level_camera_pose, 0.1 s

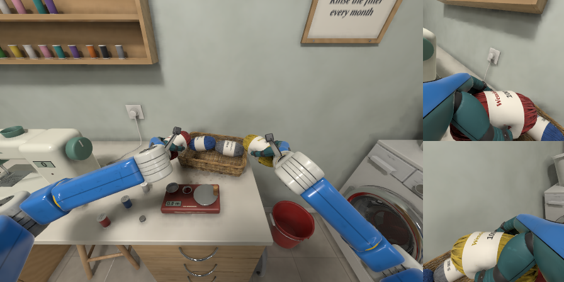R 181 334 430, -46 54 71, 84 0 54, 57, tips 14 10 124, 21 81 125, 4 83 125. L -142 338 461, 41 55 73, 87 0 -49, 55, tips 15 -10 124, 22 -81 125, 4 -80 126. Base. Head 0 34. Camera 1342, 0 57 82, 100 0 0
R545584357454554571584500554057t500500500i500500500m500500500 L464585365541555573587500451055t500500500i500500500m500500500 B500500500 E500500

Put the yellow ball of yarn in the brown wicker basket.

R546584357454554571584500555043t502511499i500493499m500495499 L476585374535557575591500458041t501488499i499507499m501505499
